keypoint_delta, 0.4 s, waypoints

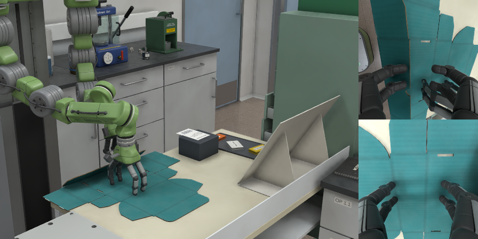R -174 770 1544, 0 100 1, -75 0 66, 95, tips 18 -55 147, 18 55 147, -18 55 147, -18 -55 146. L -194 734 1668, 31 91 -28, 68 -42 -60, 43, tips 18 32 131, 18 -28 129, -18 -30 130, -18 31 130. Base. Camera 1607, 0 33 94, 100 0 0

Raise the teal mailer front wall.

R497512503497500501505501496t500500500i500497500m500501500r500500500 L488492512497501502503497496t500500499i500500501m500504499r500500500 B500500500
